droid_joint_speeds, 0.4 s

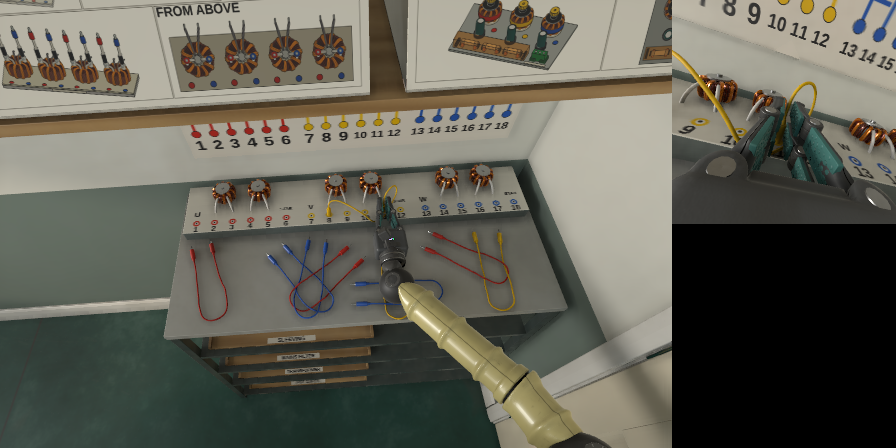R joints 71 53 90 102 -31 37 110, 943 -211 69, 96 27 1, 27 -96 1, 11. Torso joints 589. Base. Camera 302 -233 965, 53 13 -84, 20 -98 -3

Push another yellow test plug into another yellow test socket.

[0.00, 0.01, 0.01, 0.01, -0.02, 0.01, 0.01, 0.56, 0.001, 0.000, 0.000, 0.000]
